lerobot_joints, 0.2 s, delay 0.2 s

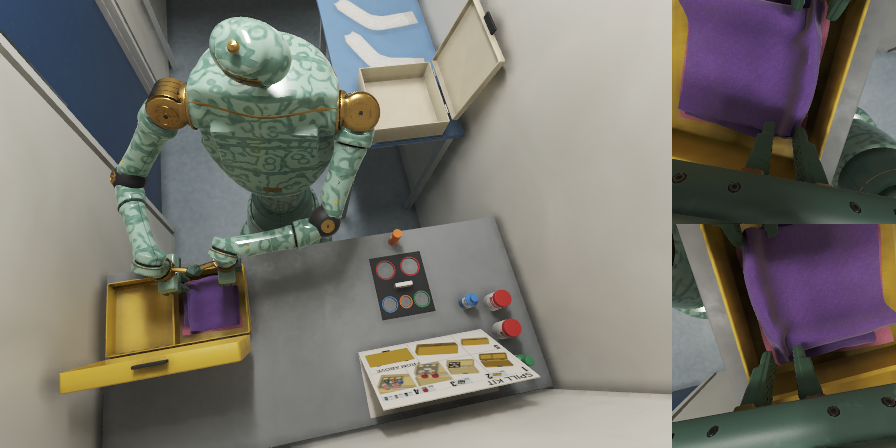R joints 22 38 -25 103 86 -112 -35, 429 -270 58, 7 19 -98, 98 17 11, 22. L joints 55 -9 -79 71 71 -98 26, 406 -142 56, 14 -14 -98, -98 -18 -11, 22. Torso joints 384. Base. Camera 704 123 1304, -37 6 -93, 0 100 7
{"right_j1.pos": 21.8, "right_j2.pos": 38.2, "right_j3.pos": -24.5, "right_j4.pos": 103.1, "right_j5.pos": 86.3, "right_j6.pos": -112.2, "right_j7.pos": -35.2, "right_grip.pos": 20, "left_j1.pos": 54.8, "left_j2.pos": -9.4, "left_j3.pos": -79.3, "left_j4.pos": 71.3, "left_j5.pos": 71.2, "left_j6.pos": -98.3, "left_j7.pos": 26.4, "left_grip.pos": 20, "t1.pos": 383.5, "forward.pos": 0.0, "left.pos": 0.0, "turn_left.pos": 0.0}

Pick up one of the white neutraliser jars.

{"right_j1.pos": 29.0, "right_j2.pos": 41.0, "right_j3.pos": -27.4, "right_j4.pos": 109.9, "right_j5.pos": 98.2, "right_j6.pos": -122.2, "right_j7.pos": -19.8, "right_grip.pos": 20, "left_j1.pos": 58.8, "left_j2.pos": -5.5, "left_j3.pos": -76.5, "left_j4.pos": 83.2, "left_j5.pos": 80.5, "left_j6.pos": -111.2, "left_j7.pos": 39.8, "left_grip.pos": 20, "t1.pos": 382.8, "forward.pos": 0.0, "left.pos": 0.0, "turn_left.pos": 0.0}
